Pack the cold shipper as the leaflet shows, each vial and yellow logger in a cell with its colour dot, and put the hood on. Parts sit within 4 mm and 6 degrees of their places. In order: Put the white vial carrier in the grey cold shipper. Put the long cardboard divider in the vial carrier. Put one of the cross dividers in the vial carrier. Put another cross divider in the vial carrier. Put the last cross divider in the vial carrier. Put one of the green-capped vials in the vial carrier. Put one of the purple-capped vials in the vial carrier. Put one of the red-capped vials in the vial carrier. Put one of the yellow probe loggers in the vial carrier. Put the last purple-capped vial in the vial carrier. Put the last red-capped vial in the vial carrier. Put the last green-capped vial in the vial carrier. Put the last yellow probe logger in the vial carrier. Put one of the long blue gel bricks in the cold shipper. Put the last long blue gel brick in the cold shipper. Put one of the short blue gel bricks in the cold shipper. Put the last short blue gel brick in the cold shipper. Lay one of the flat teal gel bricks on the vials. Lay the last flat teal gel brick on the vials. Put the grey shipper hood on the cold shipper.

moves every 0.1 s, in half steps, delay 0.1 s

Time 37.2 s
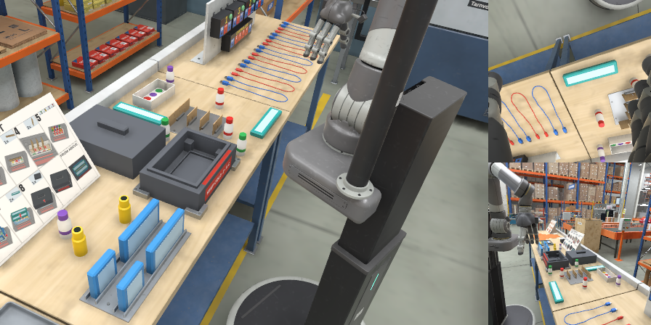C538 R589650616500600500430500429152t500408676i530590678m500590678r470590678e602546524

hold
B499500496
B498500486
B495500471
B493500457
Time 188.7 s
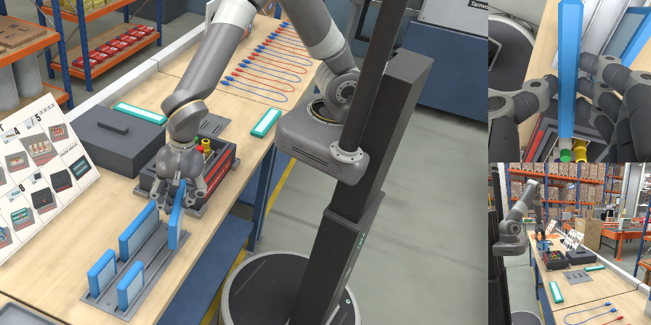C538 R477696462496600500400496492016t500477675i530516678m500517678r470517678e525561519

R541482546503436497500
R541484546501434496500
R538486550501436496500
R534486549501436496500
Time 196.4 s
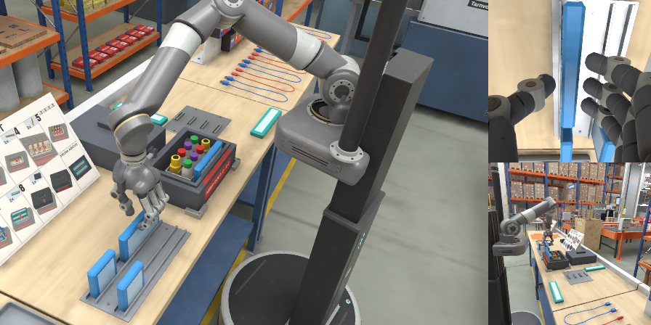C538 R451713459504600498592496462031t500472676i530525678m500526678r470526678e495594533

R502520500t500505500i500494500m500495500r500495500
Rt500505500i500494500m500495500r500495500
R500502500t500505500i500494500m500495500r500495500
Rt500502500i500499500m500495500r500495500
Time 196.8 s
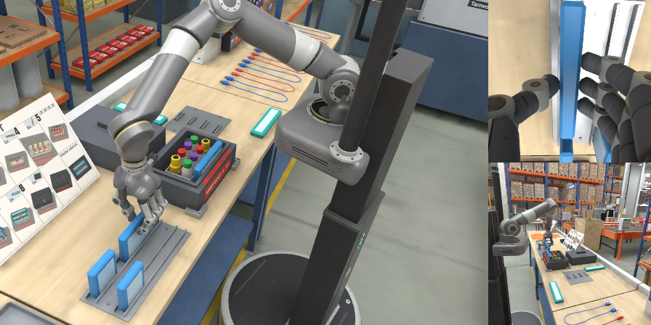C538 R451717459504600498592496462020t500477676i530519679m500520678r470521678e493597532

Ri500498499m500499500r500499500
Rt500508497i500495498m500497499r500497499
Rt500516494i500491497m500494497r500494497
Rt500521491i500488496m500491496r500491496
hold
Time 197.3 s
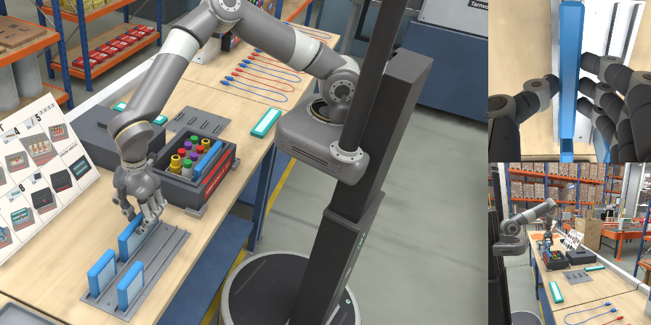C538 R451717459504600498592496462017t500478676i530518678m500519678r470519678e493597532

Rt500519492m500490497r500490497
hold
Ri500488496
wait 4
R500476500
R500452502500502500500
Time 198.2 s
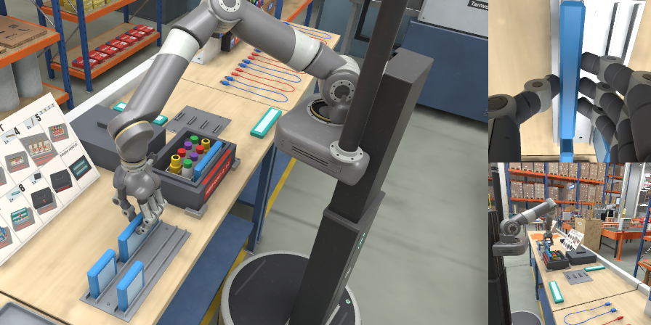C538 R451717459504600498592496462016t500479676i530518678m500518678r470519678e493597532

R497430514500514500500
R495418530502528500500
R489428547502546500500e530454531
R487448557502560500500
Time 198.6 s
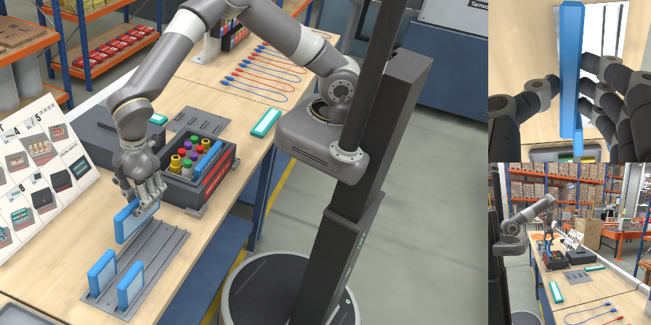C538 R449701463503600498585497448016t500479676i530518678m500518678r470519678e498588535

R486468562502564498500
R484474562504564499500
R486480562504564501500
R486484560502564500500
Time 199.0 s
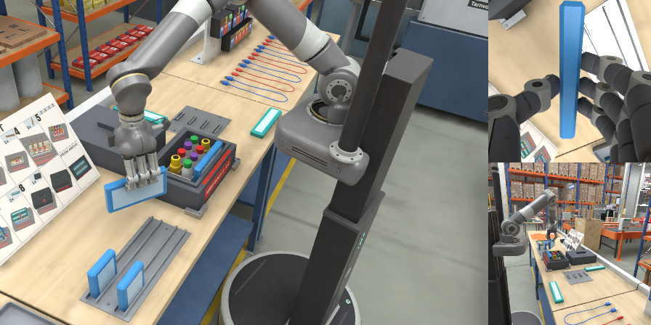C538 R446694479502600499545498411016t500479676i530518678m500518678r470519678e505579542

R490486561502564500500
R492486562502564500500
R494486560502564500500
R501486560502564500500e524478520
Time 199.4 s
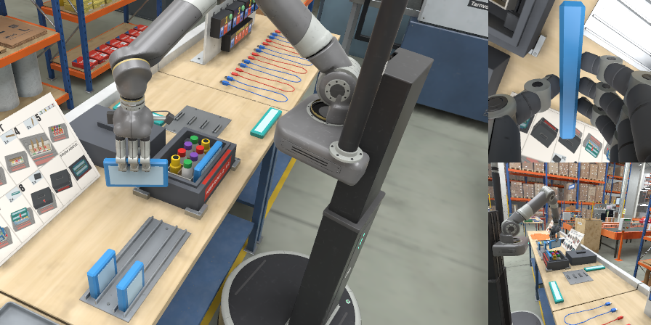C538 R444692492501600499496499400016t500479676i530518678m500518678r470519678e510574546

R503486558502564502500
R507486557502562502500
R512486556502564500500
R516486555502564500500
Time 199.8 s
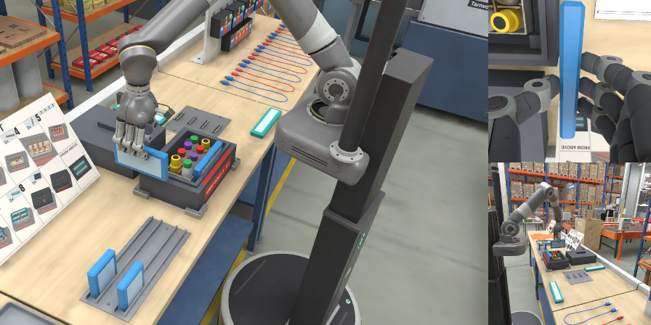C538 R445690503500600500455500411016t500479676i530518678m500518678r470519678e515570549

R518486557502564502500
R524484557500564502500
R528484556500564502500
R531486554500564502500
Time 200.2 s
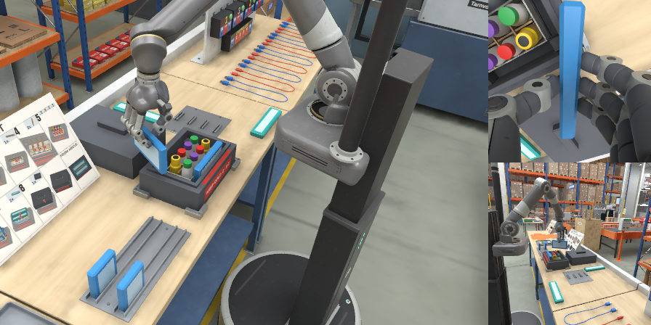C538 R449687516498600500417499444016t500479676i530518678m500518678r470519678e523563550

R533486553500564502500
R533486553500564500500
R535488553500564500500
R533490553500562502500
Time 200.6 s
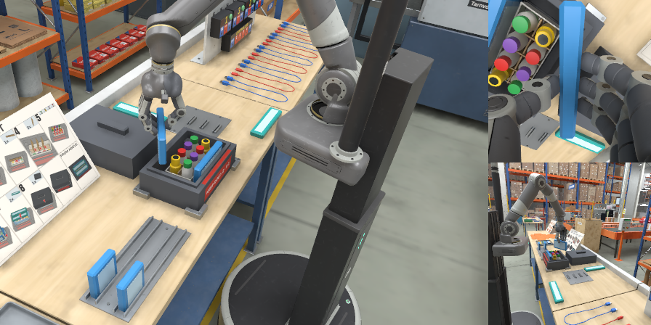C538 R456684528497600501401497490016t500479676i530518678m500518678r470519678e533556550

R532494548500556502500
R527498541500550502500
R520506529500536500500
R512510519500522500500
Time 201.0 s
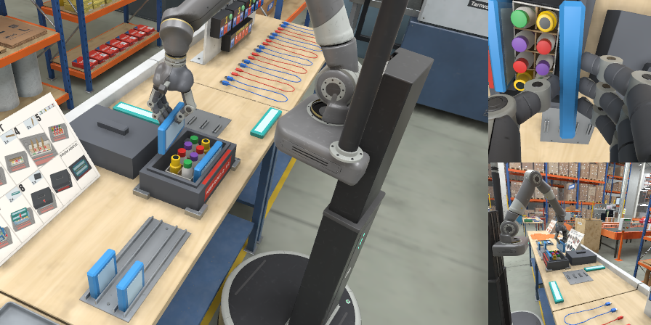C538 R463684538496600502406496533016t500479676i530518678m500518678r470519678e541552548

R506508510500510500500
hold
R500498500500500500500
hold
hold
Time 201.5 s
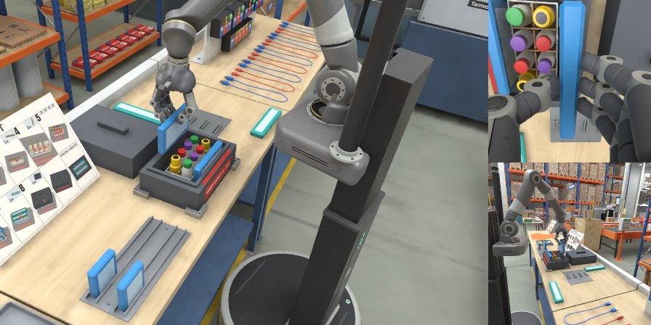C538 R464686539496600502407496538016t500479676i530518678m500518678r470519678e541552548

hold
R502504498500502500500
R505512497
R505522497500502500500
R503528497
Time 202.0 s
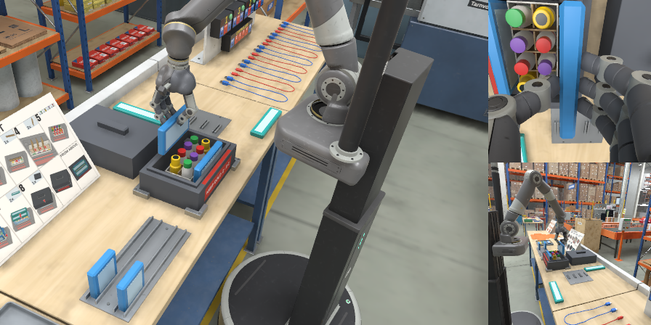C538 R464687539496600502408496539016t500479676i530518678m500518678r470519678e540552548

R502534498e477514511
R500540500e472516514
R500542500
R500542500
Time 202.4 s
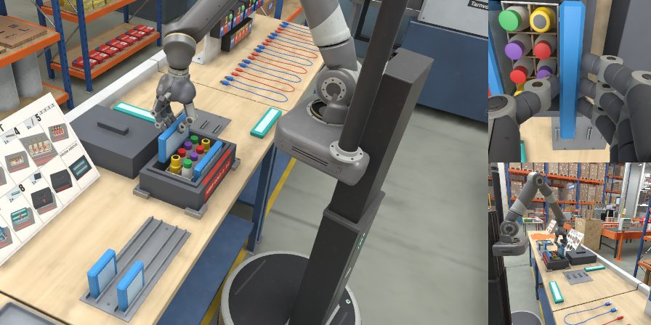C538 R464695539496600502408496539016t500479676i530518678m500518678r470519678e535555551

R500542500
R498540502t500518493m500490496r500489496
R500534500
R500528500
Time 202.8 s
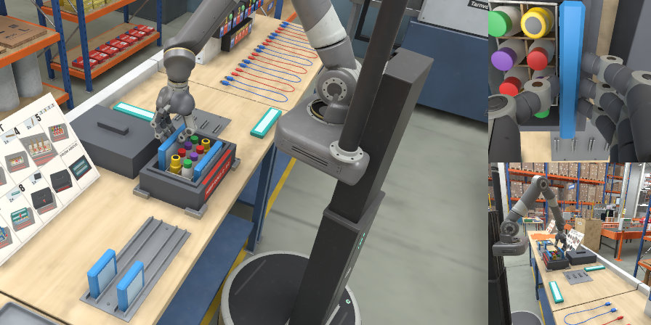C538 R464706539496600502408496539016t500479676i530518678m500518678r470519678e527561552

R500520500
R500514500
hold
hold
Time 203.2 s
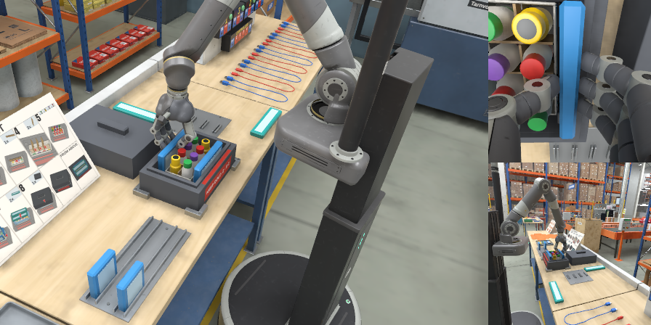C538 R464711539496600502408496539016t500479676i530518678m500518678r470519678e524562552

R502498500
R502498500
hold
hold
R500500500t500509497i500494498m500495498r500494498
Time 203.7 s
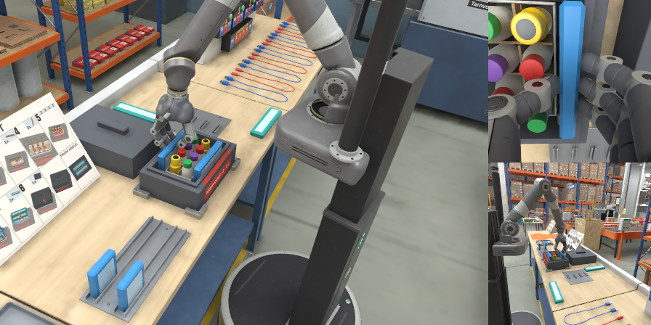C538 R464711539496600502408496539016t500479676i530518678m500518678r470519678e524562552

Rt500499500i500499500m500499500r500499500
Rt500499500i500502500m500502500r500502500
Rt500498500i500503500m500503500r500503500
R498496502t500497500i500504500m500504500r500504500
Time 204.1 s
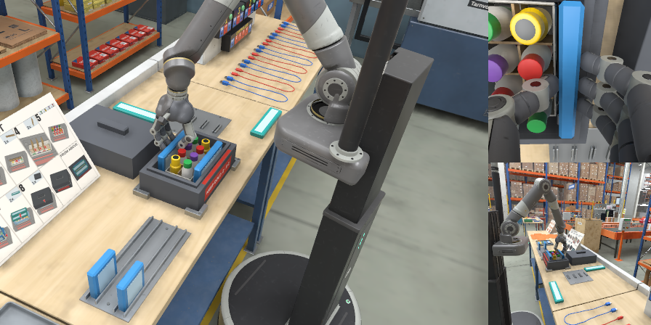C538 R464711539496600502408496539020t500476676i530520679m500520678r470521678e524562552

R495492503t500492500i500510500m500508500r500508500
R495480503t500489500i500510500m500509500r500509500
R497466497
R498456473t500496500
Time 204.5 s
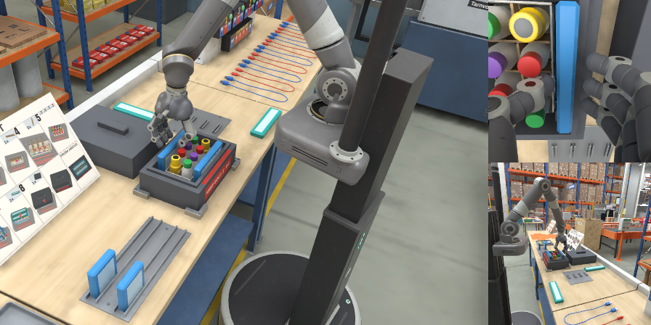C538 R463708539496600502408496539035t500469676i530528679m500528678r470528678e525562552

R497458442m500502500
R492474410t500501500
R491492389
R490500381
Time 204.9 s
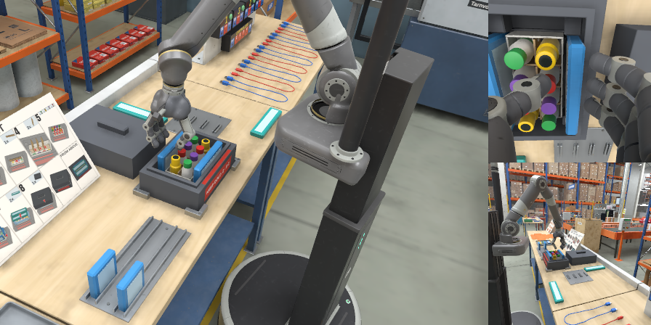C538 R461700521496600502408496539040t500466676i530531679m500530678r470530678e527559543

R490502381
R492504381
R492504381e472522451
R490504381e472524451
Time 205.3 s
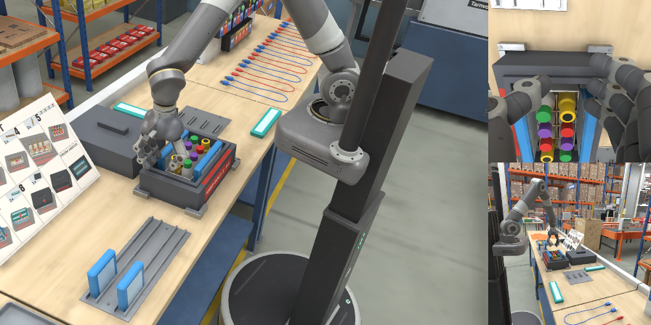C538 R460701498496600502408496539040t500467676i530531679m500531678r470530678e523561534

R490504381e474526445
R490504381e475528441
R493504379e475532439
R490504381
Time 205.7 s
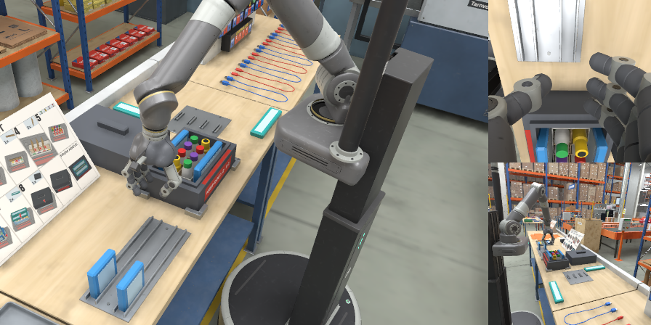C538 R458702471496600502408496539040t500467676i530531679m500531678r470530678e516567521

R490504381
R490504381500498502500
R492504383
R492504381
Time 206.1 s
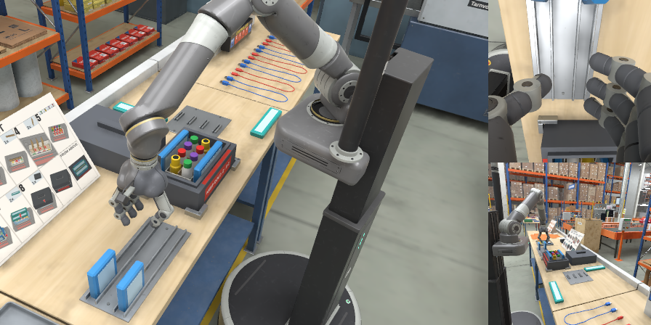C538 R456703444496600503408496538040t500467676i530531679m500531678r470530678e512576506

R492504383
R493508396
R493514414
R495518441
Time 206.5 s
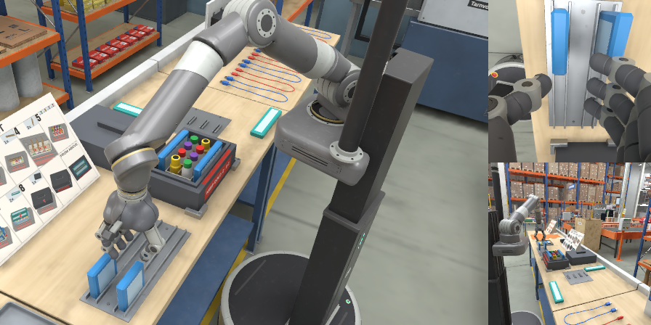C538 R454705420496600503408496538040t500467676i530531679m500531678r470530678e510588490

R497518467
R499512485
hold
hold
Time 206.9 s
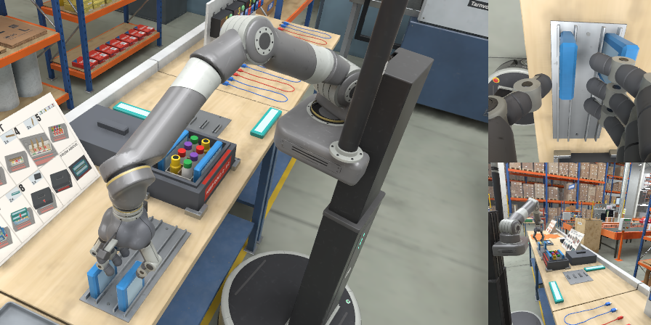C538 R454708413496600502408495538040t500467676i530531679m500531678r470530678e509596483

hold
R500510502t500505500i500494500m500495500r500495500
R500522502t500506500r500494500
R500530502i500493500m500495500
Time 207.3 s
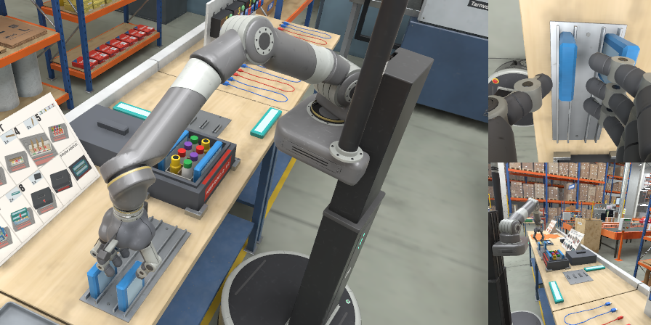C538 R453710413496600502408495538034t500470676i530527679m500528678r470527678e509597483

R500532502t500506500i500493499m500495500r500494500
R502526502t500506500i500493499m500495500r500494500
R502520502t500506500i500494500m500495500r500494500
Rt500506500i500495500m500495500r500494500
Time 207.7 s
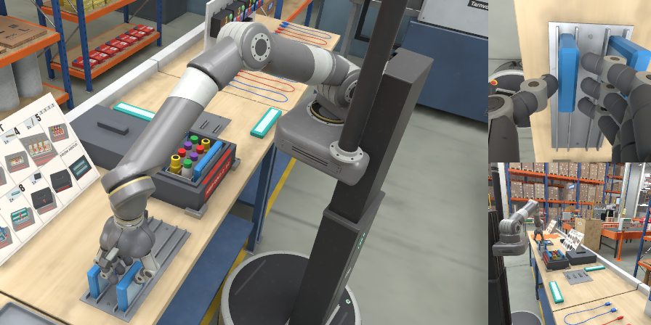C538 R454716414496600502408495538024t500475676i530520678m500523678r470522678e508599482

R500502500t500501500i500499500m500495500r500494500
Rm500495500r500499500
Rm500494499r500500499
Rt500508498i500495499m500498499r500496499
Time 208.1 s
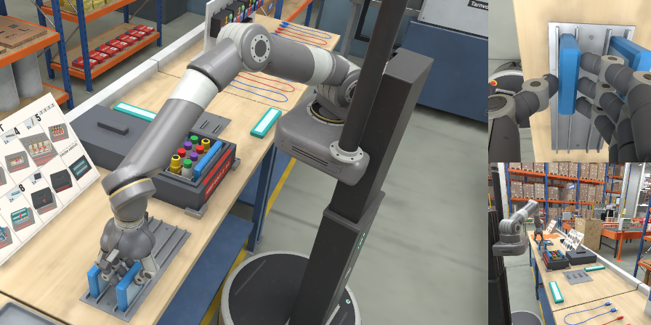C538 R454716414496600502408495538019t500476677i530519678m500518679r470518679e508600482

Rt500514495i500493498m500496498r500493498
Rt500519493i500491497m500494497r500490497
Rm500493497
hold
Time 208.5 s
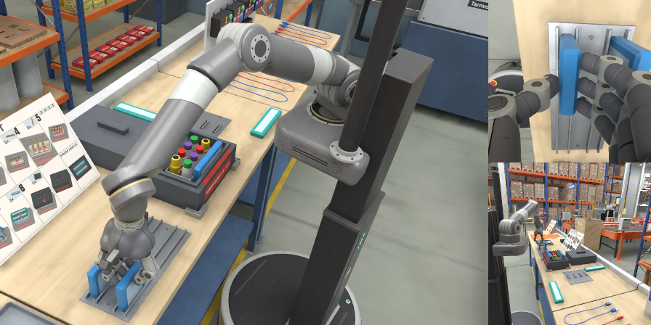C538 R454717414496600502408495538017t500478676i530518678m500518678r470518679e508600482

Ri500491497
R500496500
R500480500
R501460506498500500500
R508452535498510500500e504452536
R517452568498520500500
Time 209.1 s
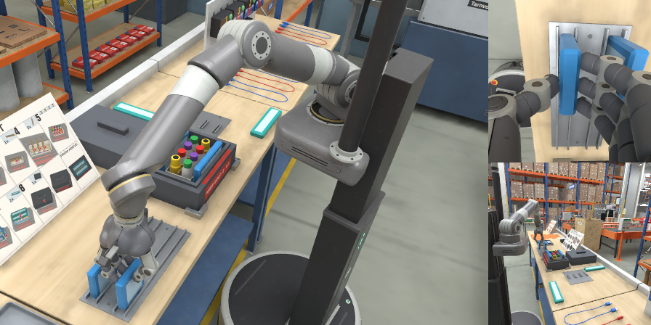C538 R454713414496600502408496538017t500478676i530518678m500518678r470518679e508597483

R524456594498528500500
R526462609500534498500
R527466613500536498500
R527466613500536498500
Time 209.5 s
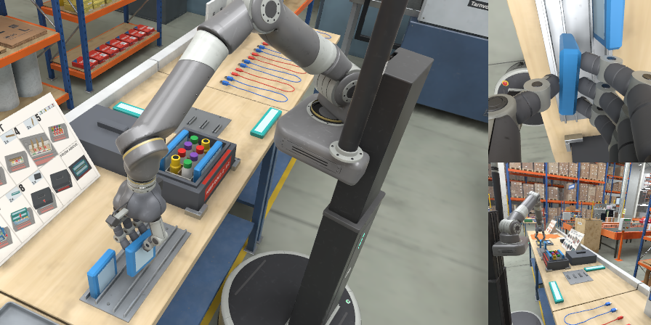C538 R458703433496600501417496556017t500478676i530518678m500518678r470518679e512580497

R529464615500536498500
R529464615500536498500
R529466615500536498500
R527466615501536496500
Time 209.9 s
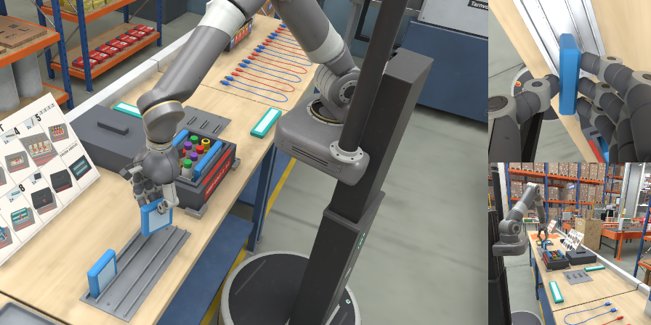C538 R464696458497600501436497577017t500478676i530518678m500518678r470518679e522565511

R527464615501536496500
R527464615502536498500
R527466613502534498500
R527466613502534498500
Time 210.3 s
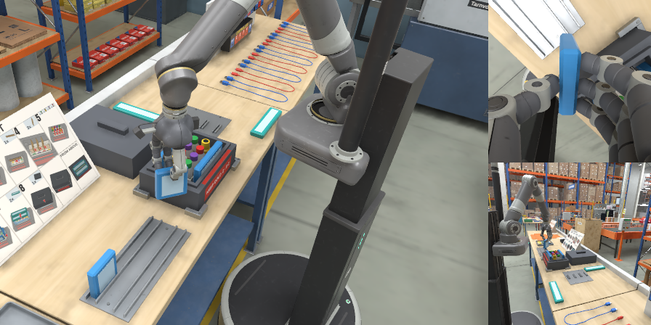C538 R470688484498600502460497591017t500478676i530518678m500518678r470518679e535554522

R525466614500536498500
R527466615500536498500
R527466615502536498500
R527468615502536498500
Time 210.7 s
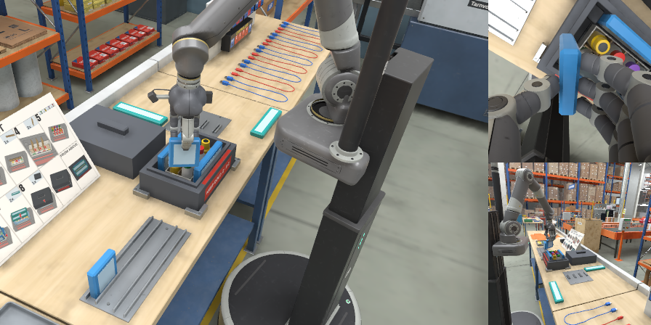C538 R476681509499600502486498599017t500478676i530518678m500518678r470518679e549547530

R527472615502536498500
R527478617502536498500
R527490617502536498500
R525502613502534498500
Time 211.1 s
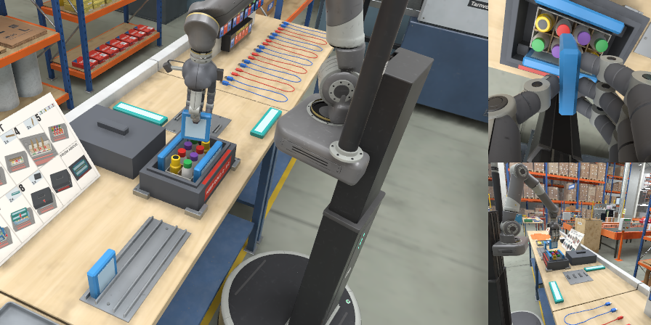C538 R483675535500600503514497599017t500478676i530518678m500518678r470518679e559544534

R523524596502528498500
R516544571502522498500t500516494r500490496
R509546539502514498500
R503538515
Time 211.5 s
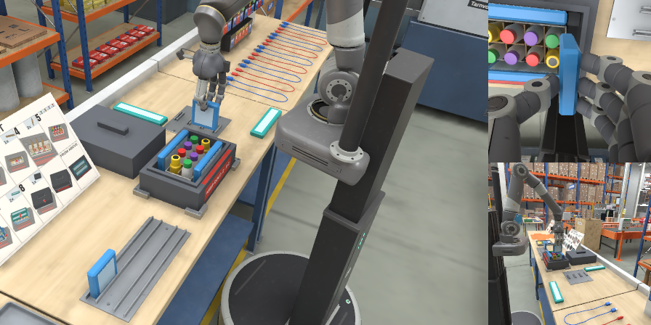C538 R488682557502600503537496593017t500478676i530518678m500518678r470518678e556545539

R502520502
hold
R500498500
hold
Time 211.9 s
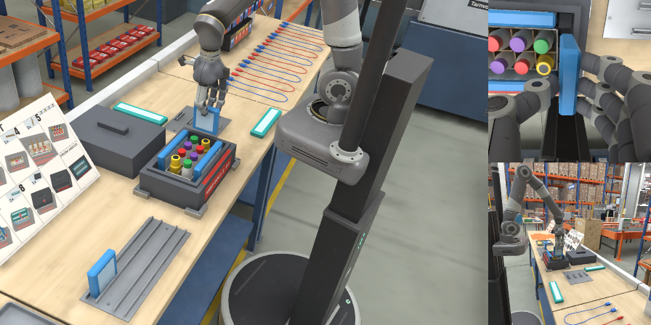C538 R488686558502600504538496592017t500478676i530518678m500518678r470518678e554546539

hold
hold
R498500500
hold
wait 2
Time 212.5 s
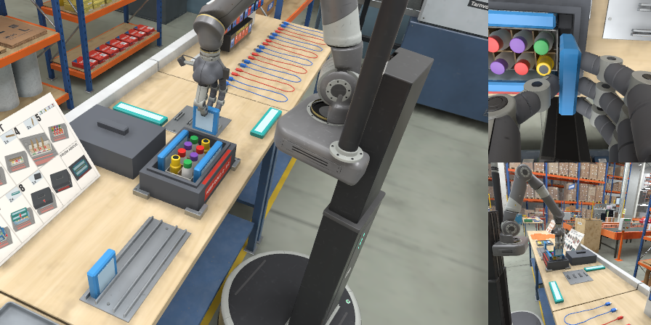C538 R488686558502600504538495593017t500478676i530518678m500518678r470518678e554546539

hold
R501508496
R501518494502500500500
R501528494
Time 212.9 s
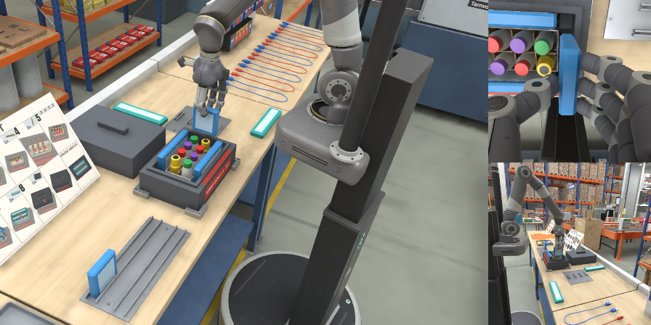C538 R488688557502600505538495593017t500478676i530518678m500518678r470518678e552546539

R503536497502500498500
R502546498
R502550500
R502552500e461518516
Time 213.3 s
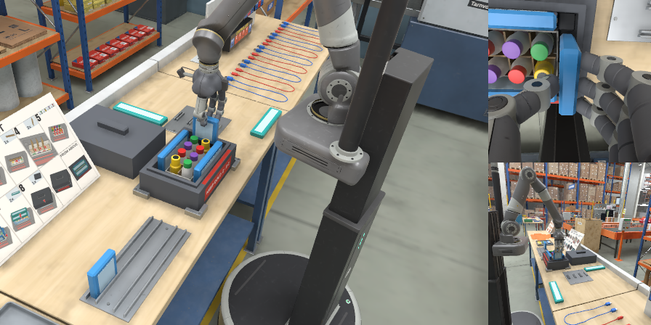C538 R488696557503600506538494592017t500478676i530518678m500518678r470518678e546548540

R502550502i500490496m500493498
R502544502
R500536500
R500528500
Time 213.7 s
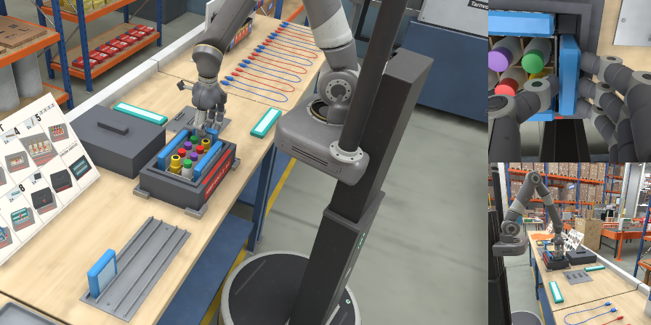C538 R488708557503600506537494593017t500478676i530518678m500518678r470518678e536554543

R502520500
hold
R500502500
R500500500
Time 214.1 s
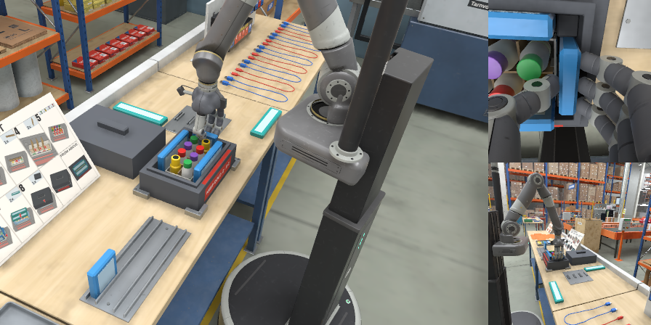C538 R488711557503600506538494592017t500478676i530518678m500518678r470518678e533555544

hold
Rt500512495i500493497m500495498r500492497
R500502500t500504498i500497499m500498499r500497499
Rt500499500i500501500m500501500r500501500
Rt500498500i500502500m500502500r500502500
R502500500t500497500i500503500m500504500r500504500
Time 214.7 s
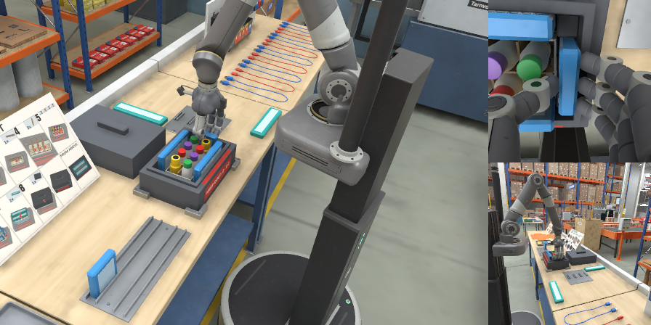C538 R488711557502600506538494592018t500477676i530518678m500519678r470518678e533555544

R502498502t500496500i500504500m500504500r500504500
R501494504t500489500i500511500m500510500r500511500
R501478504t500491500m500509500
R500464498500498500500t500494500
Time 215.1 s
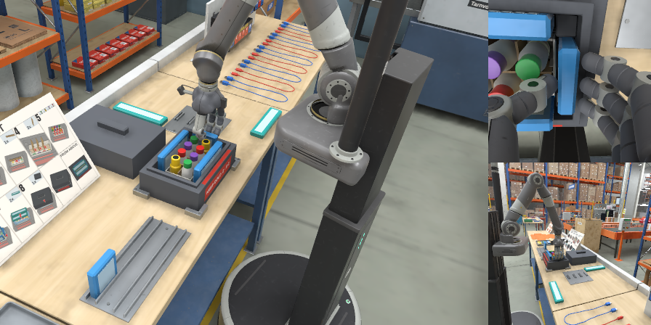C538 R488710558502600506538494592028t500472676i530523678m500524678r470524678e534555544

R490456471500490500500i500503500r500503500
R477458439500480500500
R463474410498470500500t500501500
R455492391498464500500
